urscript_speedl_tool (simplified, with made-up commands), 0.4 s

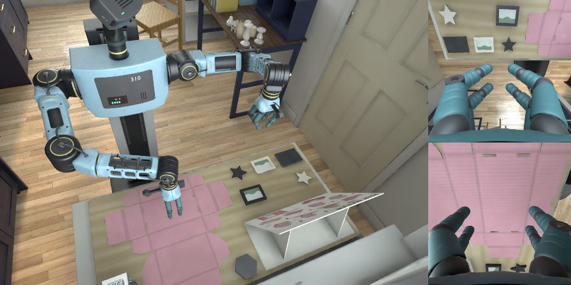R -90 934 467, 0 100 0, -36 0 93, 92, tips 19 -54 131, 19 54 131, -19 54 131, -19 -54 131. L 236 717 702, 0 100 0, -93 0 -36, 23, tips 19 20 131, 19 -19 131, -19 -19 131, -19 19 131. Base. Camera 1051, 6 77 63, 100 -8 0

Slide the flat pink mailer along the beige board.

right: speedl(in_tool([-0.001, -0.004, 0.131, 0.00, 0.00, 0.00]), a=5)
right: rq_move(45)
right: set_thumb([0.000, 0.000, 0.000])
right: set_index([0.000, 0.000, 0.000])
right: set_middle([0.000, 0.000, 0.000])
right: set_ring([0.000, 0.000, 0.000])
left: speedl(in_tool([0.000, 0.000, 0.000, 0.00, 0.00, 0.00]), a=5)
left: rq_move(195)
left: set_thumb([0.000, 0.000, 0.000])
left: set_index([0.000, 0.000, 0.000])
left: set_middle([0.000, 0.000, 0.000])
left: set_ring([0.000, 0.000, 0.000])
set_base([0.000, 0.000, 0.000])
